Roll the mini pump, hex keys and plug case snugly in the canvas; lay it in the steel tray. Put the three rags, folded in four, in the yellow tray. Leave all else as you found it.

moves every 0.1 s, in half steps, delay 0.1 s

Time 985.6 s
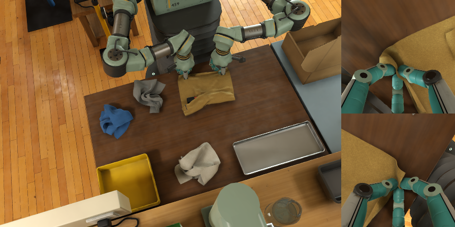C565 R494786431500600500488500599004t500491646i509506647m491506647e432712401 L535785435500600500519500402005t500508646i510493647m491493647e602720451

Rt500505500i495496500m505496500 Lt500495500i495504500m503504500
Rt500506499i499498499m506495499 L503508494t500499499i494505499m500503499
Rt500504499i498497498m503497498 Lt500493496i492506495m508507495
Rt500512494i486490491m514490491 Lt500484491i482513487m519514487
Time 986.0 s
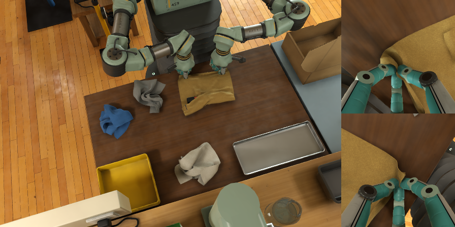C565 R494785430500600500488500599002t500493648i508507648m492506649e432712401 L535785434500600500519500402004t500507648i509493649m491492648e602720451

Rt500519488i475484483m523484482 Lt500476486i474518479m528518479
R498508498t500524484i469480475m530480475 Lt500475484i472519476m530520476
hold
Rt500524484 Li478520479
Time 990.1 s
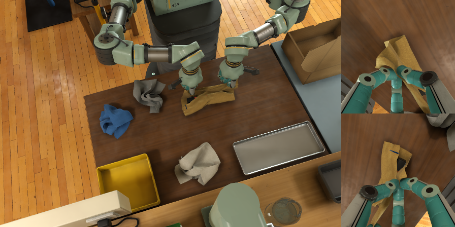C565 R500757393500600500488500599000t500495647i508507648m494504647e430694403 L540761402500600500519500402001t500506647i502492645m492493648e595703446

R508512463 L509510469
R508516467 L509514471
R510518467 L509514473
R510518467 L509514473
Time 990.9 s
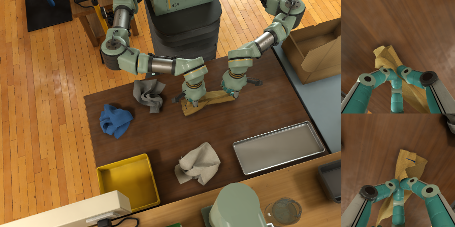C565 R503762382500600500488500599000t500495647i508507648m494504647e435700402 L542765393500600500519500402001t500506647i502492645m492493648e592707444

hold
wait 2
R501506494 L503504496
R502514488 L504510488
R505520483 L505516483
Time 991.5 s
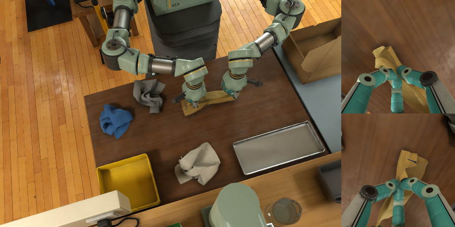C565 R503762382500600500488500599000t500495647i508507648m494504647e435700402 L543765393500600500519500402001t500506647i502492645m492493648e592708444

R506522479 L505518481
R506524479 L505518483
R506524479 L507520483
R505524483 L507520485
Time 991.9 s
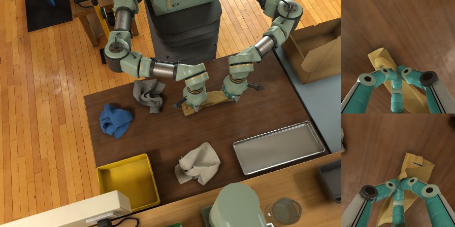C565 R504766379500600500488500599000t500495647i508507648m494504647e437704401 L543768390500600500519500402001t500506647i502492645m492493648e590710443

R505526485 L506520487
R504528487 L504522488
R502526486 L504522488
R502526486 L504522488
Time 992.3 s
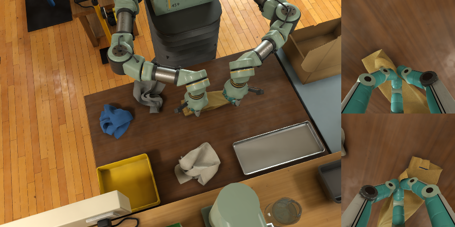C565 R505770376500600500488500599000t500495647i508507648m494504647e439707401 L544772387500600500519500402001t500506647i502492645m492493648e589713442

R502528488 L504522490
R502530490 L503526492
R503532492 L503528494
R501534494 L503528496
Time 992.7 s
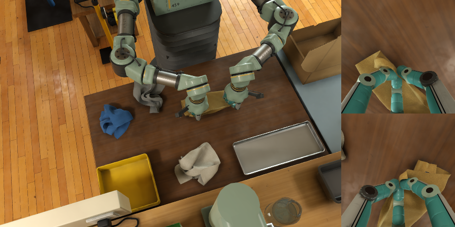C565 R506775373500600500488500599000t500495647i508507648m494504647e441711401 L545776385500600500519500402001t500506647i502492645m492493648e588716441

R501532496 L503528496
R500528500 L502524500
R500524502 L500520502
R499518504 L499516504
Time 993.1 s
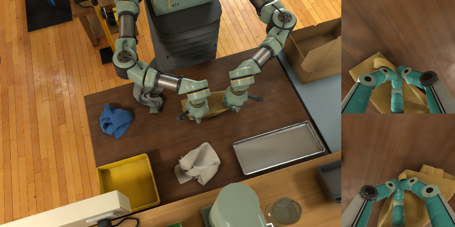C565 R506780372500600500488500599000t500495647i508507648m494504647e441715401 L545780384500600500519500402001t500506647i501492645m492493648e587719441

R497516504 L499516506
R497516506 L499516506
R497516506 L499516506
hold
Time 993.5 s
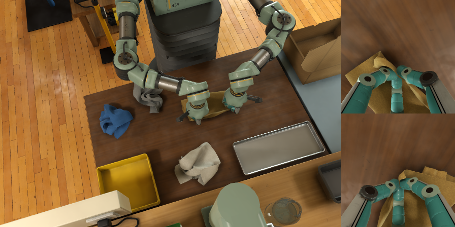C565 R506783373500600500488500599000t500495647i508507648m494504647e441717401 L545783385500600500519500402001t500506647i501492645m492493648e587721441

hold
hold
hold
Rt500523484i470481476m528483476 Lt500477485i479519480m529519476
Rt500513490i480486484m519489485 Lt500493494i493511491m515511488
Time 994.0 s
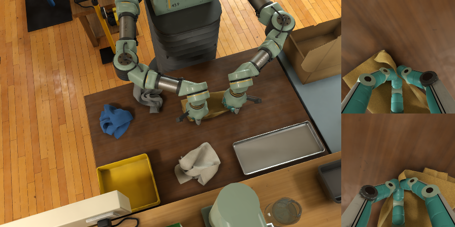C565 R506784373500600500488500599000t500495647i508507648m494504647e441717401 L545785385500600500519500402001t500506647i501492645m492493648e587723442

Rt500493498i500498495m499500496 Lt500525502i524493503m483493500
Rt500481500i514507499m484509500 Lt500544501i541480503m464481500
Rt500482500i517509500m481512501 Lt500549500i549476502m456475500
Rt500483501i516510502m482511502 Li533483499m469482499
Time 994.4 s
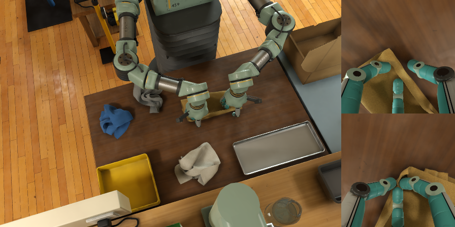C565 R506785373500600500488500599015t500483647i514508645m488507645e441718401 L545785385500600500519500402050t500536649i526483648m473484648e587723442

Rt500492500i508504501m492505501 Li522490496m482490497
Rt500497500i502501500 L499498504t500503499i508496498m495497499
Li501499500
Li498501501
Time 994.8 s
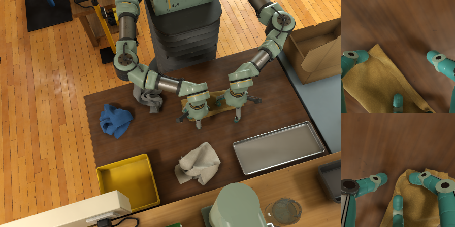C565 R506785373500600500488500599040t500472647i525514647m475514647e441718401 L545785385500600500519500402102t500558647i553470646m449471646e587723442

R500498502
R500498500 L500496500
R500498498 L500496498
R501496496 L501496494
R501496494 L501496494
R501496494 L501496494
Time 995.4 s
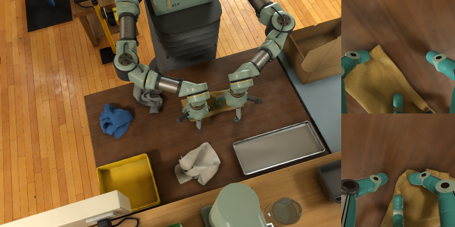C565 R506785373500600500488500599040t500472647i525514646m475514647e442718401 L545785385500600500519500402100t500558646i550471647m449471647e587723441

R503496494 L501496494
R503496492 L504496490
R504494488 L504494488
R503494484 L504494487
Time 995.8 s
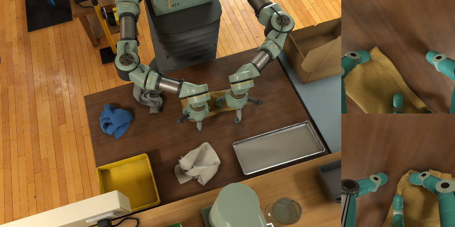C565 R506785371500600500488500599040t500472647i525514646m475514647e443718401 L545785383500600500519500402100t500558646i550471647m449471647e586723441

R505494485 L505492485
R505494483 L505492485
R505492485 L505490485
R504484488 L504484488
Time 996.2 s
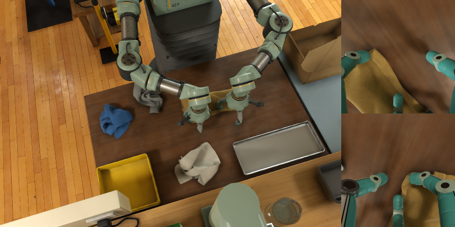C565 R507784368500600500488500599040t500472647i525514646m475514647e445718401 L546784380500600500519500402100t500558646i550471647m449471647e584722440

R503474492 L501476492
R503468496 L501470496
R500464498 L500466498
R500464498 L500464498
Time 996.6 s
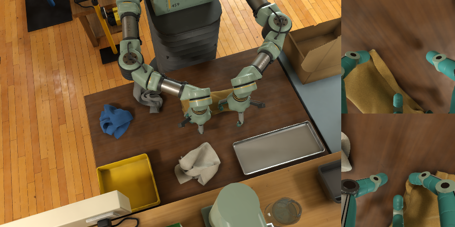C565 R508782367500600500488500599040t500472647i525514646m475514647e446717401 L547782379500600500519500402100t500558646i550471647m449471647e583721439

R496464501500502500500 L500466498500498500500
R472466511500514500500 L500470502500484500500
R441468523500528500500 L501474508500470500500
R415468532500540500500 L500478514500458500500
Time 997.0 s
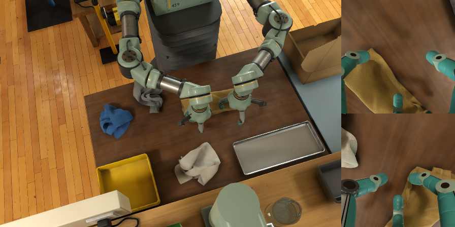C565 R507777366500600500489500599040t500472647i525514646m475514647e445713401 L547777378500600500521500402100t500558646i550471647m449471647e583718439

R404470539500546500500 L499478516500452500500
R402468542500548500500 L497478516500450500500
R402470542502548500500 L500480514500448500500
R402470542502546500500 L500482514500448500500
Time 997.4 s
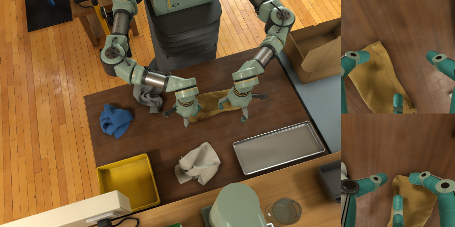C565 R494772371500600499512501599040t500472647i525514646m475514647e430708402 L547774380500600500543500410100t500558646i550471647m449471647e585714440

R402470542502546500500 L499480516500448500500
R402470542502546500500 L499482516500450500500
R402468542502548500500 L499480516500450500500
R402470542502548500500 L499480516500450500500
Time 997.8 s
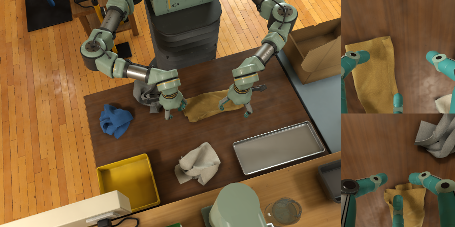C565 R479768377500600500536500593040t500472647i525514646m475514647e414703405 L547771382500600500566500425100t500558646i550471647m449471647e586710440

R402470540502548500500 L499480516500448500500
R402470540500548500500 L500480514500448500500
R408470539500544500500 L500482514500452500500
R432478531500532500500 L500486512500464500500
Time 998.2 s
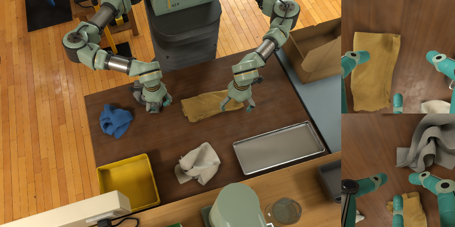C565 R463764383501600500559500581040t500472647i525514646m475514647e399699412 L546769384500600500584500445100t500558646i550471647m449471647e588706441

hold
R486492510502508502500 L501496504
hold
R502496502
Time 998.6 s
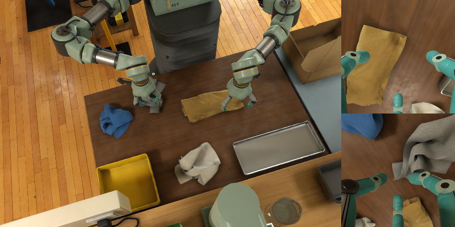C565 R455761387501600500569500572040t500472647i525514646m475514647e391697417 L546767385500600500591500459100t500558646i550471647m449471647e588704442

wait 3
L501496504
hold
hold
R499496506500502500500 L495498507500484500500
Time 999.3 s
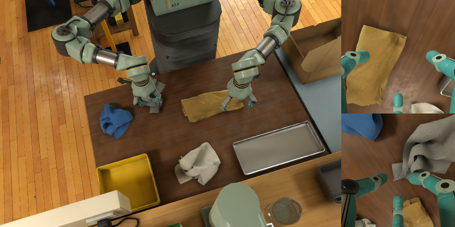C565 R455761387500600500570500572040t500472647i525514646m475514647e391697417 L546767385500600500591500459100t500558646i550471647m449471647e588704442

R494496509500506500500 L487498508500468500500
R492496513500508500500 L480500511500454500500
R492496513500508500500 L476500510500448500500
R492496513500508500500 L476500512500446500500
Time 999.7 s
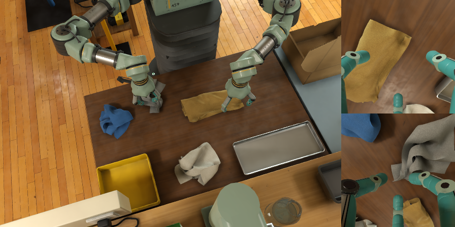C565 R454761388500600500572500570040t500472647i525514646m475514647e390697417 L544768385500600500597500474100t500558646i550471647m449471647e587703442

R492496513500508500500 L476502512500446500500
R493496515500508500500 L476502510500446500500
R493496515500508500500 L476502510500446500500
R493494515500508500500 L476500510498446502500
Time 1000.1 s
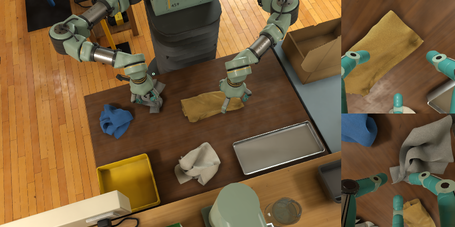C565 R453761390500600500574500567040t500472647i525514646m475514647e389697418 L540768387500600500600500503100t500558646i550471647m449471647e585700441

R492494513500508500500 L476502512498446500500
R492496513500508500500 L476500510498446500500
R491496515500508500500 L476500510500446500500
R491496515500508500500 L476500510500446502500
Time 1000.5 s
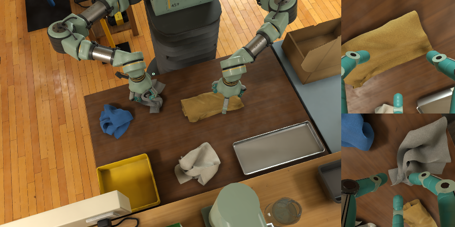C565 R451761391500600500577500564040t500472647i525514646m475514647e387696420 L536769388501600500595499532100t500558646i550471647m449471647e583697440

R494496513500508500500 L476502512500446502500
R494496513500508500500 L478502512500446500500
R494496513500508500500 L478502512500446500500
R491496515500508500500 L476502510500446500500
